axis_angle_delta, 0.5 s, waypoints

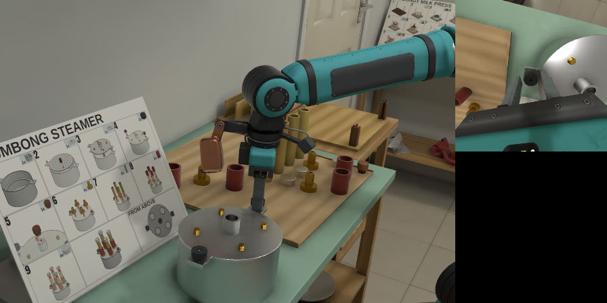R 462 427 944, 0 0 -100, -44 90 0, 40. Camera -23 1442 1514, 45 -81 -39, -86 -51 7

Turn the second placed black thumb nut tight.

position: 0.0 0.0 0.0; rotation: 0.00 0.00 1.00 68.1
